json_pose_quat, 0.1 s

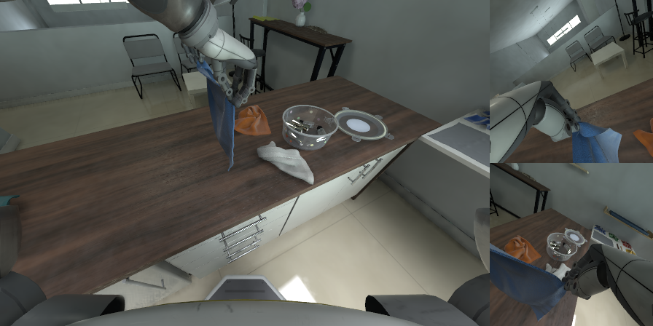R 514 30 1187, 13 7 -99, 44 -90 0, 0, tips 18 48 134, 27 55 136, 5 50 135, -11 51 131. L 777 159 1192, 7 6 -100, -76 -65 -10, 0, tips 17 -40 134, 25 -51 135, 6 -52 136, -11 -51 132. Base. Head 0 49. Camera 135 1 1378, 66 0 -75, 0 -100 0
{"right": {"position": [0.514, 0.030, 1.187], "rotation": [0.019, -0.972, -0.224, -0.073], "gripper": 0.000, "thumb": [0.018, 0.048, 0.134], "index": [0.027, 0.055, 0.136], "middle": [0.005, 0.050, 0.135], "ring": [-0.011, 0.051, 0.131]}, "left": {"position": [0.777, 0.159, 1.192], "rotation": [0.045, -0.907, 0.418, -0.019], "gripper": 0.000, "thumb": [0.017, -0.040, 0.134], "index": [0.025, -0.051, 0.135], "middle": [0.006, -0.052, 0.136], "ring": [-0.011, -0.051, 0.132]}, "base": [0.000, 0.000, 0.000], "head": [0.001, 0.849]}

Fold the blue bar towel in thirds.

{"right": {"position": [0.512, 0.030, 1.187], "rotation": [0.018, -0.972, -0.223, -0.073], "thumb": [0.023, 0.085, 0.112], "index": [0.018, 0.029, 0.122], "middle": [0.005, 0.039, 0.128], "ring": [-0.011, 0.052, 0.131]}, "left": {"position": [0.776, 0.159, 1.194], "rotation": [0.045, -0.907, 0.419, -0.020], "thumb": [0.022, -0.079, 0.113], "index": [0.018, -0.029, 0.123], "middle": [0.005, -0.038, 0.128], "ring": [-0.011, -0.052, 0.132]}, "head": [0.002, 0.849]}
